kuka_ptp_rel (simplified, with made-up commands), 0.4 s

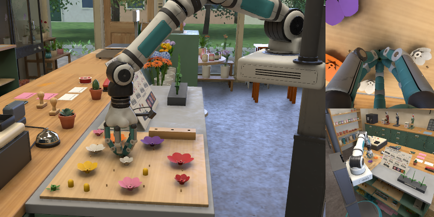R joints -56 64 70 0 46 -19, 421 548 26, 0 1 -100, 25 97 1, 9, tips 0 -13 147, 12 -4 147, 7 10 147, -8 10 147, -12 -4 147. Torso joints 822. Base. Camera -220 1408 484, 47 -83 -29, -87 -50 1

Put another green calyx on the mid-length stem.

PTP_REL {A1 -0.03, A2 -1.32, A3 0.83, A4 0.00, A5 0.47, A6 0.04}
GRIP(0.0)
